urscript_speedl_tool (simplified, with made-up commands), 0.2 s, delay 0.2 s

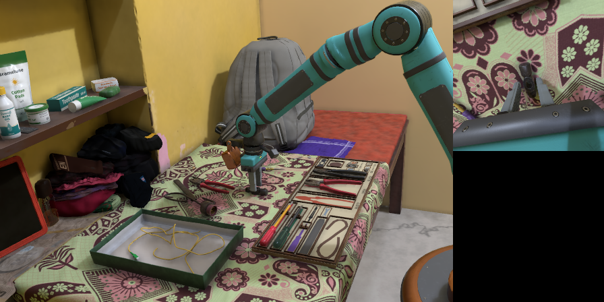R 43 692 1438, 0 100 0, -48 0 -88, 32. Base. Camera 725, -3 36 93, 100 8 0

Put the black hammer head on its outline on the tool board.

speedl(in_tool([0.001, -0.002, -0.002, 0.00, 0.00, 0.00]), a=5)
rq_move(181)
set_base([0.000, 0.000, 0.00])
